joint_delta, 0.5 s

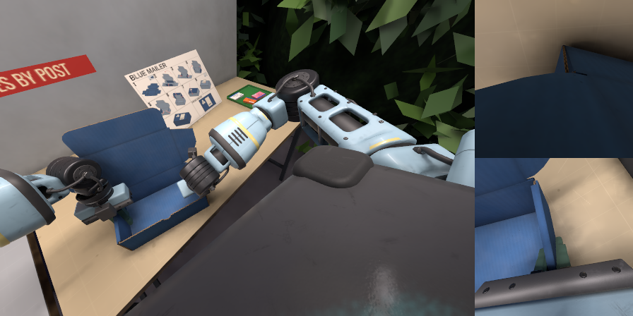R joints 111 33 -113 121 -132 76 -75, 473 -137 23, 47 -6 -88, -12 -99 0, 9. L joints 110 18 -107 78 -78 80 -129, 506 96 17, -21 3 -98, -11 -99 0, 9. Torso joints 446. Base. Head -40 48. Camera 151 -51 507, 51 -43 -74, -64 -77 0

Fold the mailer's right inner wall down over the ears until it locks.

R502487501456489455445491 L497507501477507505505491 B500500500 E500500
